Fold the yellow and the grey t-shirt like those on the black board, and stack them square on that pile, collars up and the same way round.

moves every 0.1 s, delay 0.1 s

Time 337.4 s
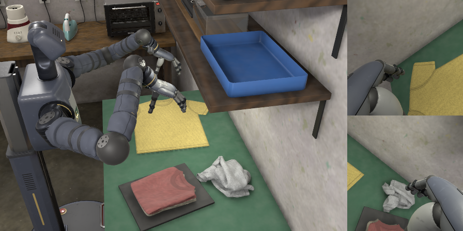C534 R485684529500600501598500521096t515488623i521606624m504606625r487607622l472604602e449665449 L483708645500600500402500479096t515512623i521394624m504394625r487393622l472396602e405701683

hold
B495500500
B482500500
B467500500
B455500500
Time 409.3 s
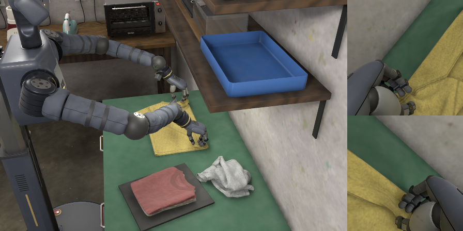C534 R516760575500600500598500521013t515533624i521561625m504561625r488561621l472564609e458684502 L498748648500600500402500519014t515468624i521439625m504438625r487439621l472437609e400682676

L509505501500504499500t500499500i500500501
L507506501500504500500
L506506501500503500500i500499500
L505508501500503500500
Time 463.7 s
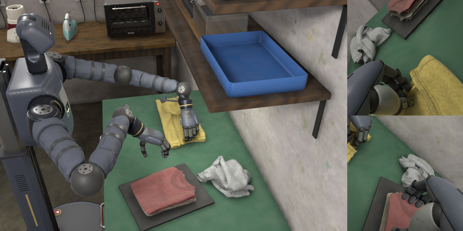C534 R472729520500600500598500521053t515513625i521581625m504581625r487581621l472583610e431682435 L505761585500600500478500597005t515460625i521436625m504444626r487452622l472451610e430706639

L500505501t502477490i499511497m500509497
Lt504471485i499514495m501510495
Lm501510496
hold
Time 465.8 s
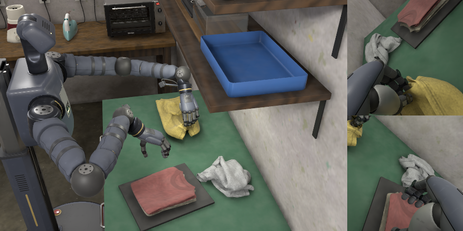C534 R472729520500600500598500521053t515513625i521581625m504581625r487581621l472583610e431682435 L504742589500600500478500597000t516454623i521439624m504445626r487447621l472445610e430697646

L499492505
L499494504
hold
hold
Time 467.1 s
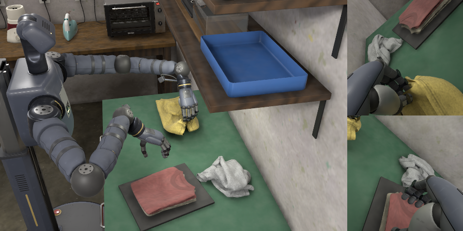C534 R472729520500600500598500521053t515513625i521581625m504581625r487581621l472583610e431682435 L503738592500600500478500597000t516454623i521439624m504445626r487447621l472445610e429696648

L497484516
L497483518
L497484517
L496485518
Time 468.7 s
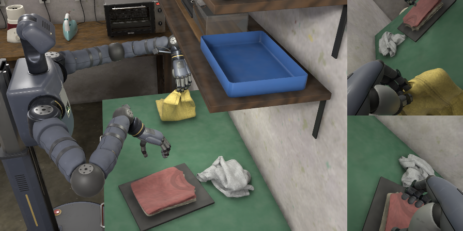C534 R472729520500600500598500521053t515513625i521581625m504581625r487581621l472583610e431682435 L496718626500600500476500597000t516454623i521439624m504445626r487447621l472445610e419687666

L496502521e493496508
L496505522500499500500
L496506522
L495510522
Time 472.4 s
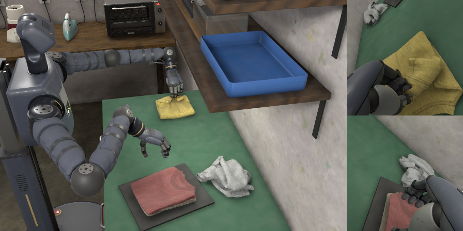C534 R472729520500600500598500521053t515513625i521581625m504581625r487581621l472583610e431681435 L488753669500600500473500596000t516454623i521439624m504445626r487447621l472445610e410699671

hold
hold
L500502499t502477488i500511496
L500504498t501487493i500507498m500505497r500497501l500497500
L500505499t500505499i500501500m500496498r500491501l500494500
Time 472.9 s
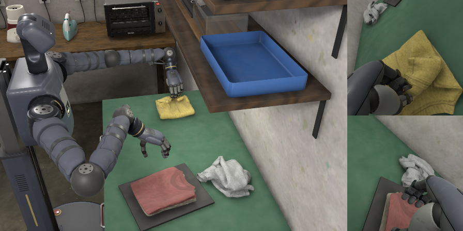C534 R472729520500600500598500521053t515513625i521581625m504581625r487581621l472583610e431681435 L488754669500600500473500596000t516454623i521439624m504445626r487447621l472445610e411699671

L499504501t499516501i500496501m500491499r500489500l500491500
L499504503t499518502i500495501m500490500l501493500
L499503504t499514502r500494500l500494500
L499502504t499505500r500496500
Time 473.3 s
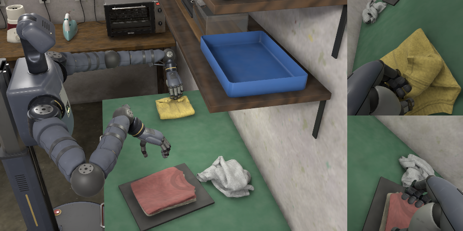C534 R472729520500600500598500521053t515513625i521581625m504581625r487581621l472583610e431681435 L488756669500600500473500596015t515467624i521437625m504438625r488437621l472436610e411700670

L499501505
L499501506t500499500
L499501507i500501500m500501500r500499501
L498501508r500500501
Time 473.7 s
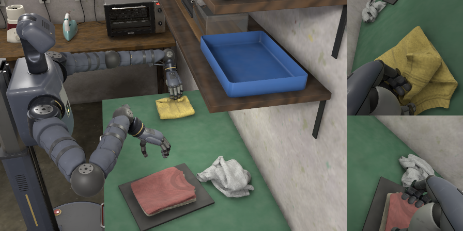C534 R472729520500600500598500521053t515513625i521581625m504581625r487581621l472583610e431681435 L487757671500600500473500596022t515472624i521435625m504435625r488434621l472433610e411700670

L498501508r500501500
L498501509
L498500510
L499500510
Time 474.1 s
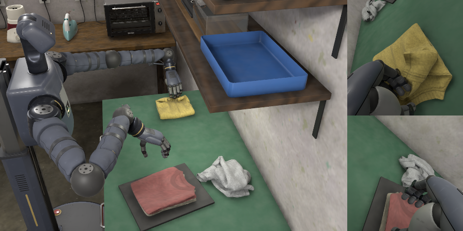C534 R472729520500600500598500521053t515513625i521581625m504581625r487581621l472583610e431681435 L486757675500600500473500596021t515471624i521436625m504436625r488434622l472433610e413699669

L499500509
L498499508
L498497507
L499489504
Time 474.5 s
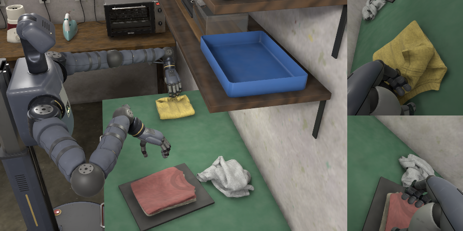C534 R472729520500600500598500521053t515513625i521581625m504581625r487581621l472583610e431681435 L486757679500600500473500596020t515471624i521436625m504436625r488434621l472433610e415697667

L500480499500499500500
L502472493500496500500e484492518
L502469486500492500500
L503471479500489500500
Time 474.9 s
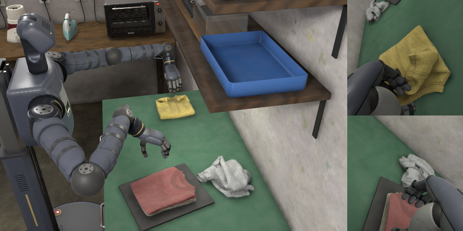C534 R472729520500600500598500521053t515513625i521581625m504581625r487581621l472583610e431681435 L486749679500600500470500595020t515471624i521436625m504436625r488434621l472433610e412695671

L504477476499488500500
L503487484499492500500
L501496494
hold
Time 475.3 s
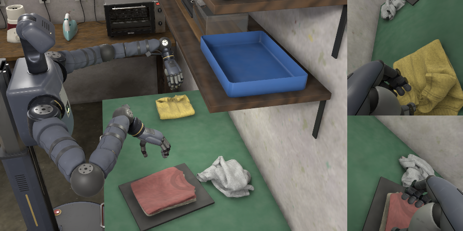C534 R472729520500600500598500521053t515513625i521581625m504581625r487581621l472583610e431681435 L487739670500600500456500590020t515471624i521436625m504436625r488434621l472433610e404694678

hold
L497500497500498500500t500504500i500495500m500495500r500496500l500495500
L493500492500496500500t500513500i500487500m500487500r500489500l501488500
L489501488500494500500t500520500i500480500m500484500r500486501l500480500
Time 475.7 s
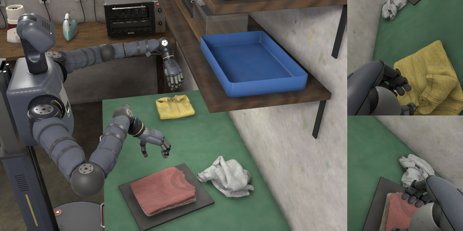C534 R472729520500600500598500521053t515513625i521581625m504581625r487581621l472583610e431681435 L487740670500600500455500589022t515472624i521435625m504435625r488434621l472432610e403694679

L487502485500492500500t500519500i500481500m500482500r500482500
L486504485500492500500r500487500l501491499
L487505487499493500500l501496499
L489506488499494500500i500499500e484499508
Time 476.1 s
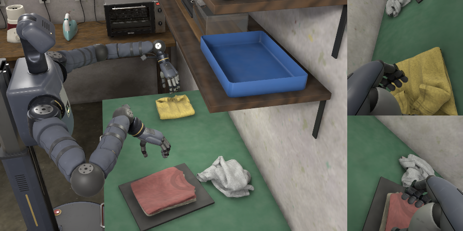C534 R472729520500600500598500521053t515513625i521581625m504581625r487581621l472583610e431681435 L482741664500600500445500584064t515493625i521413625m504414625r487414622l472412610e393696683

L491507490500495500500
L493507492500496500500
L494508493500497500500
L495509496500498500500
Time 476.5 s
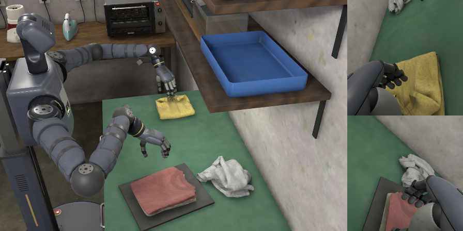C534 R472729520500600500598500521053t515513625i521581625m504581625r487581621l472583610e431682435 L478743659500600500439500579067t515495624i521412625m504412625r487412622l473410609e387696686

L497509498
L499511499500499500500
L499513500
L499513500
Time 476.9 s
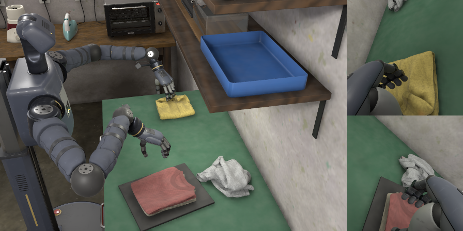C534 R472729520500600500598500521053t515513625i521581625m504581625r487581621l472583610e431682435 L476748658500600500437500578067t515495624i521412625m504412625r487412622l473410609e385697686

L499512500
L500510501
L500507501
hold
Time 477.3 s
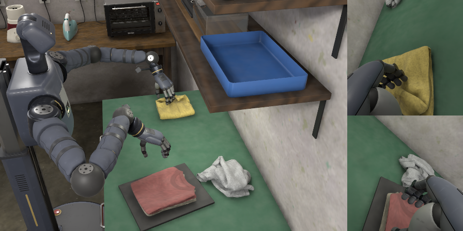C534 R472729520500600500598500521053t515513625i521581625m504581625r487581621l472583610e431682435 L476753658500600500437500578067t515495624i521412625m504412625r487412622l473410609e385699686

L500501500
hold
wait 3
L498500502
L496500505
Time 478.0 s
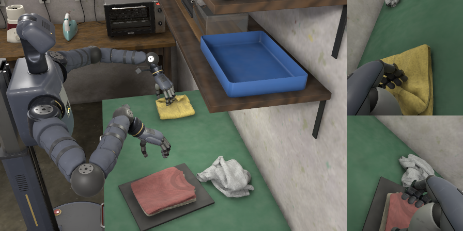C534 R472729520500600500598500521053t515513625i521581625m504581625r487581621l472583610e431682435 L476754658500600500437500578067t515495624i521412625m504412625r487412622l473410609e385700686

L494499507
L493499508
L493498509
L494496508
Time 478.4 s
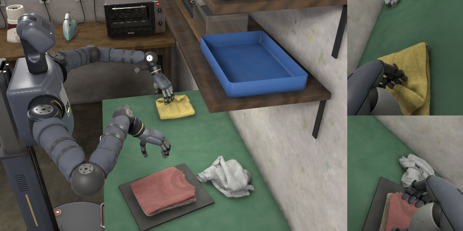C534 R472729520500600500598500521053t515513625i521581625m504581625r487581621l472583610e431682435 L474754661500600500437500578067t515495624i521412625m504412625r487412622l473410609e383699687

L494494508
L494493508
L494492507
L494492507
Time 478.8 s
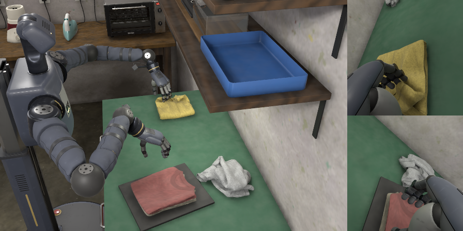C534 R472729520500600500598500521053t515513625i521581625m504581625r487581621l472583610e431682435 L471752664500600500437500578067t515495624i521412625m504412625r487412622l473410609e380698688

L494494509
L493496509
L493497509
L493498509
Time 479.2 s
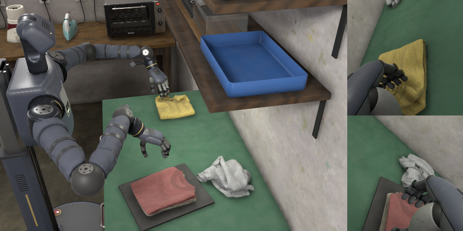C534 R472729520500600500598500521053t515513625i521581625m504581625r487581621l472583610e431682435 L468749668500600500437500578067t515495624i521412625m504412625r487412622l473410609e377696689

L493499509
L492499509
L492501509
L493503509
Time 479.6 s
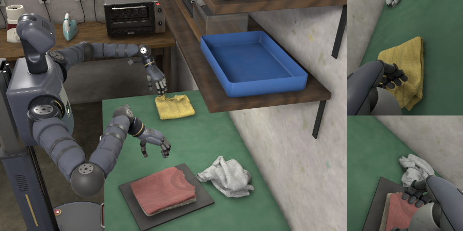C534 R472729520500600500598500521053t515513625i521581625m504581625r487581621l472583610e431682435 L465748672500600500437500578067t515495624i521412625m504412625r487412622l473410609e374695690

L494504509
L494505509
L494507507
L494508506
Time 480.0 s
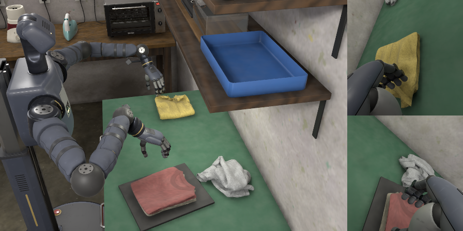C534 R472729520500600500598500521053t515513625i521581625m504581625r487581621l472583610e431682435 L462750676500600500437500578067t515495624i521412625m504412625r487412622l473410609e371695691

L495509506
L496509506
L495509506
L495509506
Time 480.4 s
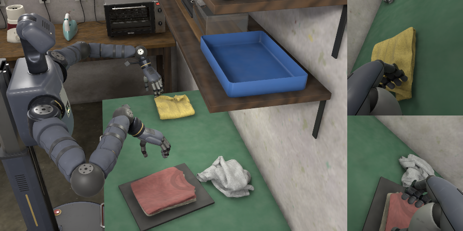C534 R472729520500600500598500521053t515513625i521581625m504581625r487581621l472583610e431682435 L460754678500600500437500578067t515495624i521412625m504412625r487412622l473410609e370696691

L496508505e499497501
L496507505e499498501
L498505504
L498504502
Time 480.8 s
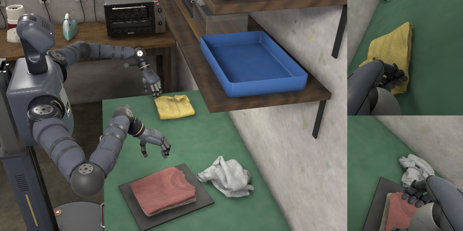C534 R472729520500600500598500521053t515513625i521581625m504581625r487581621l472583610e431682435 L458757681500600500437500578067t515495624i521412625m504412625r487412622l473410609e369695691

hold
hold
hold
L500494500
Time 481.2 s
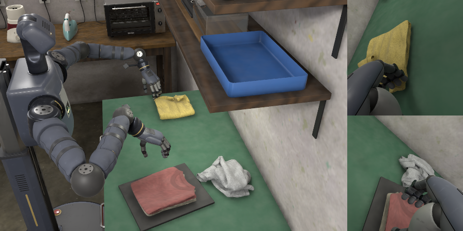C534 R472729520500600500598500521053t515513625i521581625m504581625r487581621l472583610e431682435 L457758681500600500437500578067t515495624i521412625m504412625r487412622l473410609e369696691

L500487499500499500500
L502480498500498500500
L505476497499496500500
L511475496499493499500
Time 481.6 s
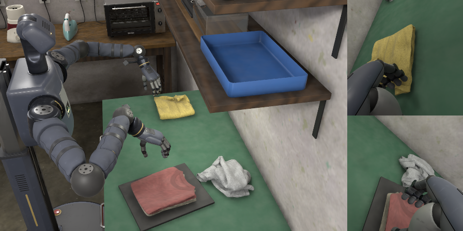C534 R472729520500600500598500521053t515513625i521581625m504581625r487581621l472583610e431682435 L458752681500600500435500576067t515495624i521412625m504412625r487412622l473410609e368694692

L516476495498490498500
L520479492498487498500
L523482491498486497500
L523488490497486497500
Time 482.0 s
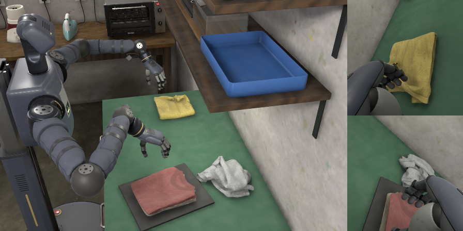C534 R472729520500600500598500521053t515513625i521581625m504581625r487581621l472583610e431682435 L466742678503600498423504564067t515495624i521412625m504412625r487412622l473410609e369692692

L523493490498486497500
L521498489499486498500
L520500487499486498500
L520500486499486497500e509500498
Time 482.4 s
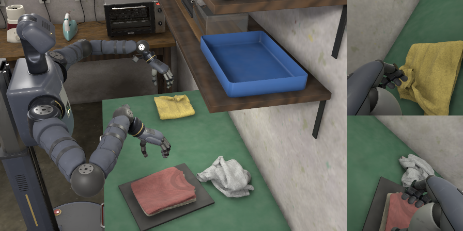C534 R472729520500600500598500521053t515513625i521581625m504581625r487581621l472583610e431682435 L476740674507600496412508546067t515495624i521412625m504412625r487412622l473410609e373693691

L521500485499486497500e509498498
L521500484499486497500e512500497
L521500484499486497500e512503496
L521500484499486497500e516506494
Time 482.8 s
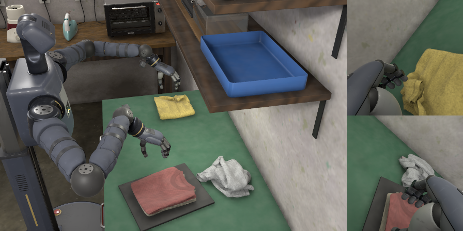C534 R472729520500600500598500521053t515513625i521581625m504581625r487581621l472583610e431682435 L485740667512599497404513526067t515495624i521412625m504412625r487412622l473410609e378693690

L521500484499486497500e518506493
L522500485500486497500
L523501486500486497500
L524506485500486497500
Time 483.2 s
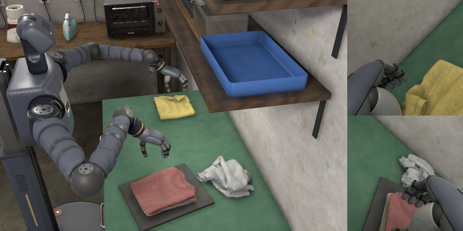C534 R472729520500600500598500521053t515513625i521581625m504581625r487581621l472583610e431682435 L495739661517599499402517506067t515495624i521412625m504412625r487412622l473410609e385695687

L524510485500487497500
L519514489500490498500
L512517495500494499500
L505519499
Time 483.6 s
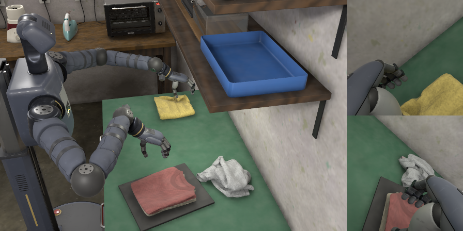C534 R472729520500600500598500521053t515513625i521581625m504581625r487581621l472583610e431682435 L505745655520598502403520489067t515495624i521412625m504412625r487412622l473410609e395701681

L501520502
L500517502
L499513502
L499507501
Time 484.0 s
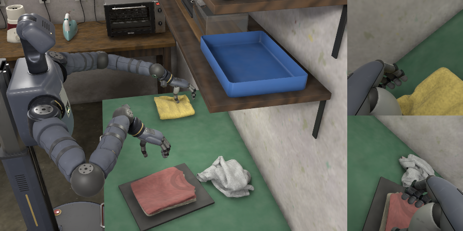C534 R472729520500600500598500521053t515513625i521581625m504581625r487581621l472583610e431682435 L506752656520598502403520488067t515495624i521412625m504412625r487412622l473410609e396705679

hold
hold
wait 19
L501500503
L502500506
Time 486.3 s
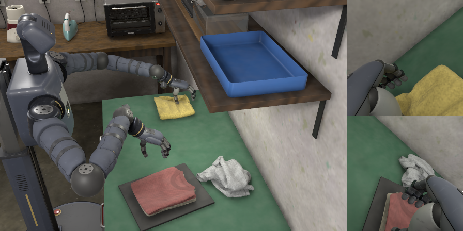C534 R472729520500600500598500521053t515513625i521581625m504581625r487581621l472583610e431682435 L505754656520598502403520488067t515495624i521412625m504412625r487412622l473410609e396705679

L502499508
L502499510
L503499511
L503497511
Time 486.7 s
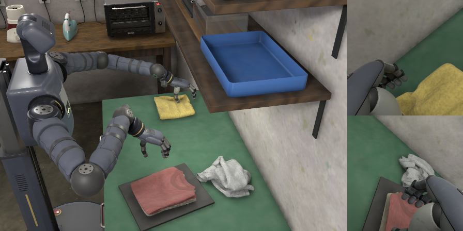C534 R472729520500600500598500521053t515513625i521581625m504581625r487581621l472583610e431682435 L506753660520598502403520488067t515495624i521412625m504412625r487412622l473410609e396705679

L502494509
L502492509
L502491509
L502492509
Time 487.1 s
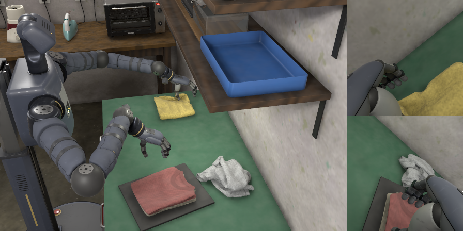C534 R472729520500600500598500521053t515513625i521581625m504581625r487581621l472583610e431682435 L507751664520598502403520488067t515495624i521412625m504412625r487412622l473410609e396703680

L502493509
L503493510
L503494511e501493502
L502496510
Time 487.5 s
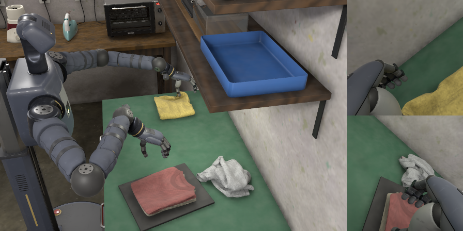C534 R472729520500600500598500521053t515513625i521581625m504581625r487581621l472583610e431682435 L508748668520598502403520488067t515495624i521412625m504412625r487412622l473410609e396702680

L502497511
L503498511
L503499511
L502500511
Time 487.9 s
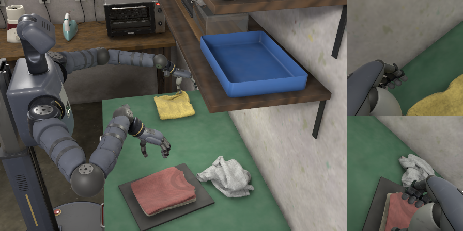C534 R472729520500600500598500521053t515513625i521581625m504581625r487581621l472583610e431682435 L509747673520598502403520488067t515495624i521412625m504412625r487412622l473410609e397700681

L502503511
L503505510
L503507510
L502508509
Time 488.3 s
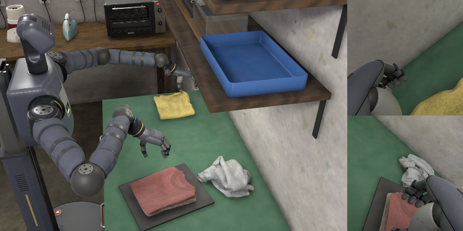C534 R472729520500600500598500521053t515513625i521581625m504581625r487581621l472583610e431682435 L510748678520598502403520488067t515495624i521412625m504412625r487412622l473410609e397700680

L501509507
L501509506
L502509507
L502509507
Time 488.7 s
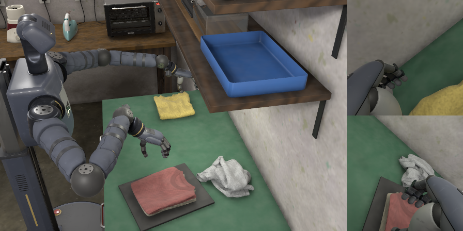C534 R472729520500600500598500521053t515513625i521581625m504581625r487581621l472583610e431682435 L511752681520598502403520488067t515495624i521412625m504412625r487412622l473410609e398701679

L501509506
L501507505
L501505504
L501503503
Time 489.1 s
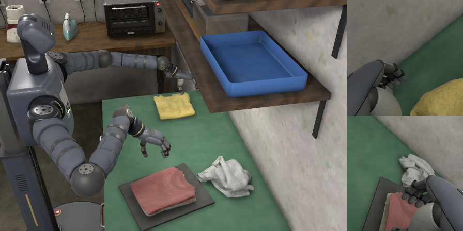C534 R472729520500600500598500521053t515513625i521581625m504581625r487581621l472583610e431682435 L512755684520598502403520488067t515495624i521412625m504412625r487412622l473410609e399703678

hold
hold
hold
L500494500
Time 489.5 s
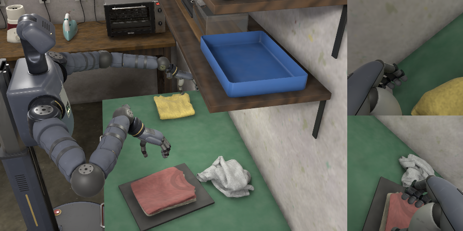C534 R472729520500600500598500521053t515513625i521581625m504581625r487581621l472583610e431682435 L512756685520598502403520488067t515495624i521412625m504412625r487412622l473410609e400703678

L499486500
L498480499500501500500
L497478498500502500500
L492480493500506502500
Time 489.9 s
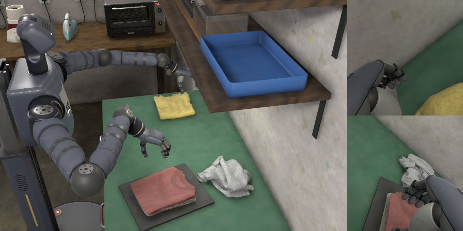C534 R472729520500600500598500521053t515513625i521581625m504581625r487581621l472583610e431682435 L512750684520598502403521489067t515495624i521412625m504412625r487412622l473410609e399701679

L486482488500511503500
L482484484500515504500e490489509
L480486483500517505500
L481488484500517506500
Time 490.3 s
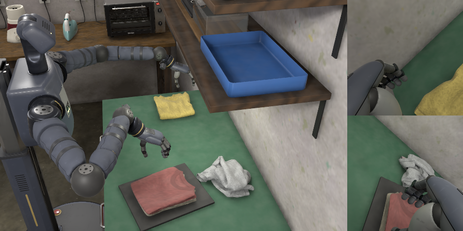C534 R472729520500600500598500521053t515513625i521581625m504581625r487581621l472583610e431682435 L505742679516599499401516506067t515495624i521412625m504412625r487412622l473410609e395697682

L483490485501516505500
L485491487501515505500
L487493489501514505500
L488493490501514504500
